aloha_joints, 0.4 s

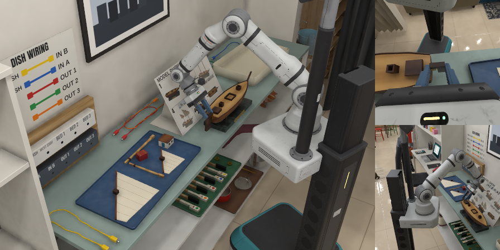R joints -32 47 97 6 77 6, 401 245 116, -61 -26 -74, -39 92 0, 35. Torso joints 547. Base. Camera -884 1251 1224, 67 -46 -58, -57 -82 0
[-0.565, 0.825, 1.694, 0.110, 1.350, 0.101, 0.32, 0.547, 0.000, 0.000, 0.000]

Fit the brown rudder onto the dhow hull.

[-0.565, 0.827, 1.694, 0.110, 1.348, 0.101, 0.45, 0.546, 0.000, 0.000, 0.000]
